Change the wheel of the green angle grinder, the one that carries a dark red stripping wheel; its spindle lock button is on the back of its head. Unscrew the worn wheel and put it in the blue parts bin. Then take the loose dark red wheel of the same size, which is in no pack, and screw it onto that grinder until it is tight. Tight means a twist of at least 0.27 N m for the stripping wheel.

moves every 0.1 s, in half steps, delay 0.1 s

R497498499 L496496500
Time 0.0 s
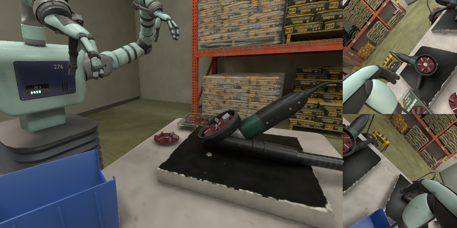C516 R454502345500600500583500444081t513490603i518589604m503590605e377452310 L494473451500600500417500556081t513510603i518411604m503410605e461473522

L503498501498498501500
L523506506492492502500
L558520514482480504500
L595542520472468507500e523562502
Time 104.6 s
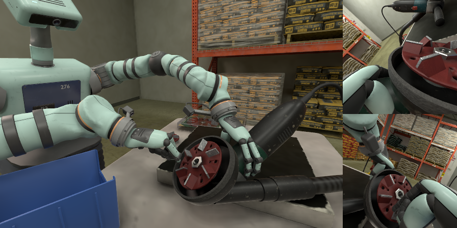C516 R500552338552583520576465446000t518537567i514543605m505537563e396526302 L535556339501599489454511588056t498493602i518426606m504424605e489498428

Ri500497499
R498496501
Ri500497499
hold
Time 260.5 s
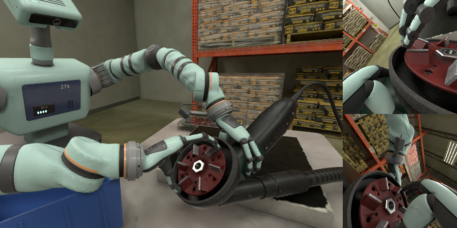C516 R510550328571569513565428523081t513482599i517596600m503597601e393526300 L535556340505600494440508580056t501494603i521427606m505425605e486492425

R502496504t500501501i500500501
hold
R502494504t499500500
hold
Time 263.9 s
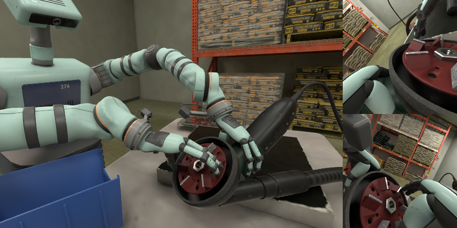C516 R509550329557582508564462434081t513483599i518596600m503597601e403518306 L535556340505600494440508580056t501494603i520427606m505425605e486492425

R500496504510514506500i500498502
R499498503506508504500
Rt503502501
Ri501498501
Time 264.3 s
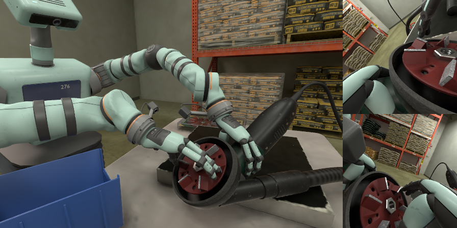C516 R509550330555583509558470424081t513482599i517596601m503597601e405518308 L535556340505600494440508580056t501494603i520427606m505425605e486492425

R501498502501500502500i501498500
hold
Rt502500500i501500498m500502499
Rt503497499i501503497m500504497
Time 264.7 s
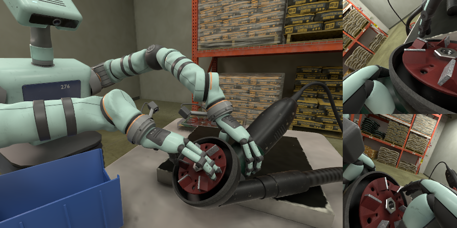C516 R509550330555583509558471424081t514482599i518596600m503597601e406518308 L535556340505600494440508580056t501494603i520427606m505425605e486492425

R498494501t503496499i501504497m500503498
R493488499t502496499
R486480498t502497499i499502499
R480472501500494500500t498500499i499501500
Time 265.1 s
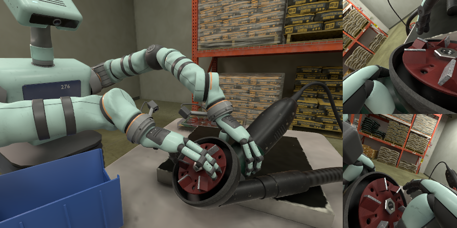C516 R508550329554583510558471424081t516478598i519599597m503600599e405517307 L535556340505600494440508580056t501494603i520427606m505425605e486492425

R479466508499486498500
R484466517497480499500t496501500
R488472526497476499500t498500500
R491478527499474498500
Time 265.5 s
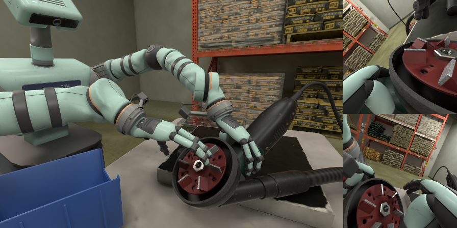C516 R505543331554583514564470430081t514478597i518600597m503600599e401514304 L535556340505600494440508580056t501494603i520427606m505425605e486492425

R494482523499478498500e489488492
R495484521499482498500e494488496
R495486516499486498500
R497488513499490498500
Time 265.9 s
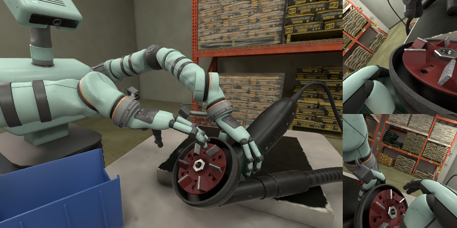C516 R503540336552583522575468442081t513478598i518600597m503600599e398511302 L535556340505600494440508580056t501494603i520427606m505425605e486492425

R498492510500492500500
R498494505500496500500
hold
R499498503
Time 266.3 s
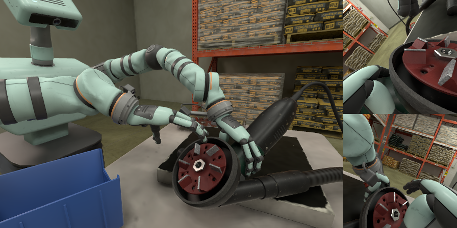C516 R503539337551582524578467446081t513478598i518600597m503600599e398510301 L535556340505600494440508580056t501494603i520427606m505425605e486492425

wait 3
Rt504503501i500501500m500501500
Rt527519504i501506496m500505499
Rt548545498i503511492m500513497
Rt549569482i504515488m500520493
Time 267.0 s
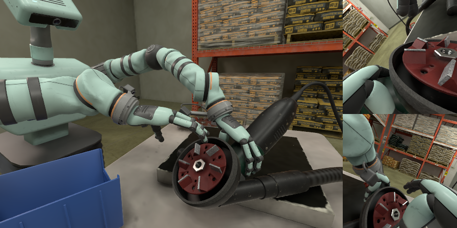C516 R503539338551582525578468446081t529487601i518604595m503603599e398511301 L535556340505600494440508580056t501494603i520427606m505425605e486492425

Rt522581467i503510492m500522488
Rt491569466i502508493
Rt481550473i501505495
Rt487518489i500501500m500501499
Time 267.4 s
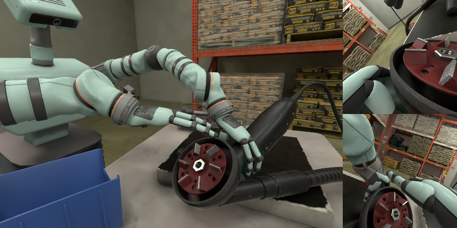C516 R503539337551582524578467446037t564573569i522618584m503627587e397511301 L535556340504600494441507580056t501494603i520427606m505425605e486493425

Rt494498503i495482515m500486511
Rt492483512i491454525m500441517 Lt519452486i497528495m498518497
Rt483472512i493433519m501415491
Rt472466503i497443507m502429466
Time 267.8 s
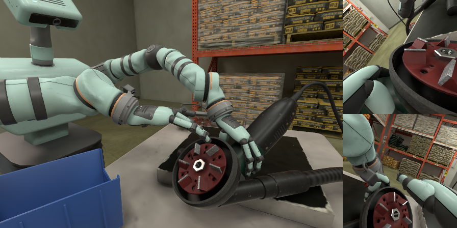C516 R503539337551582525578468446004t549573572i515591603m503590605e398511301 L535556340505600494441508580056t501494603i521427606m505425605e486492425

Rt474470495i500466499m501466463
Ri501487498
Ri500495499
Ri500499500m501499495
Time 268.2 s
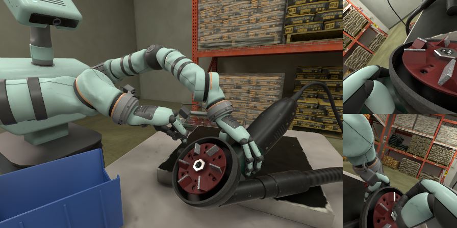C516 R503539338551582525578468446000t522541570i514546606m505537567e398511301 L535556340505600494441508580056t501494603i521427606m504425605e486492425

R504504504i500497499
R513514509t499499499m500500497
R517520512t498498498i501496499m500500499
R514520511
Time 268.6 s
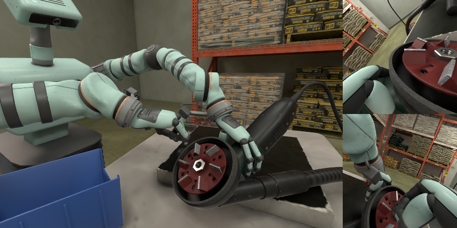C516 R505541338551582525578468446000t520539569i514542605m505537563e399512302 L535556340505600494441508580056t501494603i521427606m504425605e486492425

R512516510
R510510506
R512502505
R516492505
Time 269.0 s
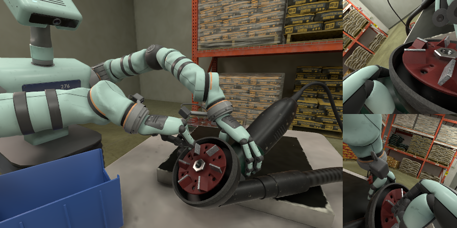C516 R507544339551582524578468446000t518537567i515539604m505537562e402515304 L535556340505600494441508580056t501494603i521427606m504425605e486492425

R527484500i499502501
R535482489i499503501
R538484472e519486515
R536492451e514488511
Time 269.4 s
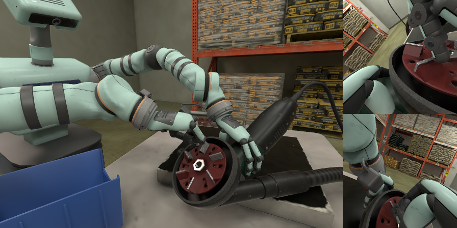C516 R513541337551582525578468446000t518537567i515536603m505537562e404513307 L535556340505600494441508580056t501494603i521427606m504424605e486492425

R523506439e504500503
R506520437i499506502e493510495
R486532445i499506502e481518485
R468542458i499506502e469526478
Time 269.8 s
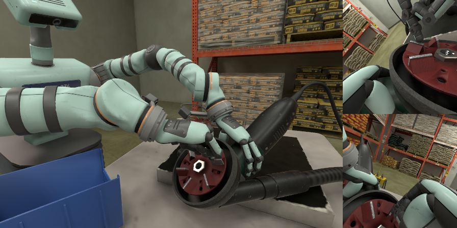C516 R517544324551582525578468446000t518537567i515538604m505537562e405512307 L535556340505600495441507580056t501494603i521427606m504425605e486493424

R455544478i499506502
R446542500i499506502
R445536525500500500500
R450524547
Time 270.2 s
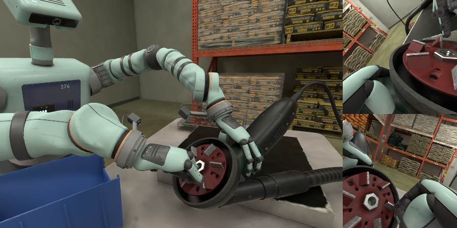C516 R508551320552582524578467446000t518537567i514543606m505537562e396517301 L535556340505600495441507580056t501494603i521427606m504425605e486492424

R464508562i500501500
R482494571i500497499e512506507
R502480571i500498500
R521466565i500497499
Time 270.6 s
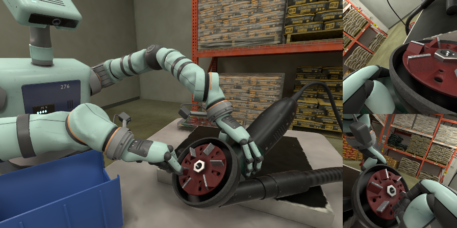C516 R500554331552582524577467446000t518537567i514544606m505537562e393521299 L535556340505600495441507580056t501494603i521427606m504425605e486492425

R537458548
R552458528
R555462504i500497499
R556470481i500499500
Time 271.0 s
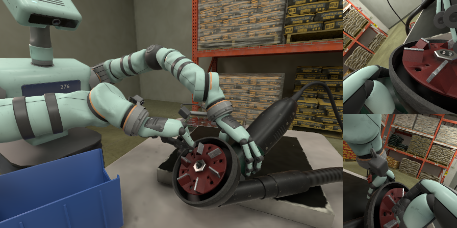C516 R509544339552582524577467446000t518537567i515540604m505537562e402518304 L535556340505600495441508580056t500494603i521427606m504425605e486492425

R548482461i500499500e523482520
R535496445i499503501e512488510
R515510437
R494526438i499505502
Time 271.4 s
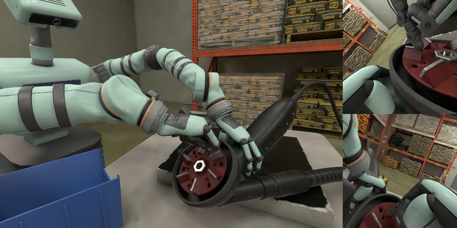C516 R518542329551582525578468446000t518536568i515535603m505537562e406513308 L535556340505600495441507580056t500494603i521427606m504424605e486493425

R475536450t500501500i499505502
R459542467
R449544492i499506502
R444538517i499505502
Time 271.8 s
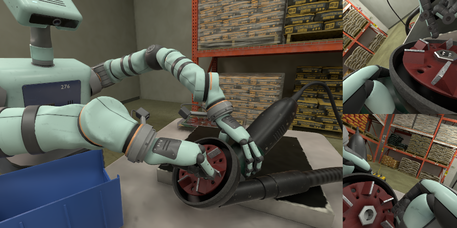C516 R512550319552582525578467446000t518537568i514540605m505537562e400517303 L535556340505600495441507580056t500494603i521427606m504425605e486492425

R447528537
R457516557e484520495
R474500569
R492484573
